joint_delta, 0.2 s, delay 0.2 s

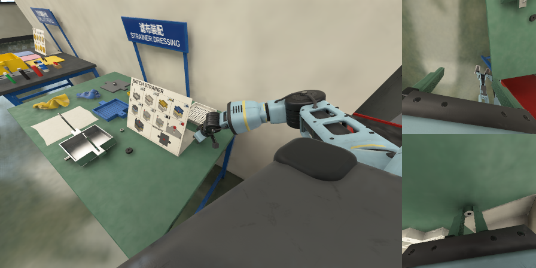R joints 96 50 -105 92 -120 45 -136, 578 -295 19, 43 9 -90, -22 98 0, 21. L joints 1 128 26 104 125 -84 27, 422 387 376, 0 0 -100, 0 -100 0, 110. Torso joints 462. Base. Head -32 46. Camera 147 -42 581, 59 -37 -72, -52 -85 0

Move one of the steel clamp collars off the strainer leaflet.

R521578505622471542536493 B500500500
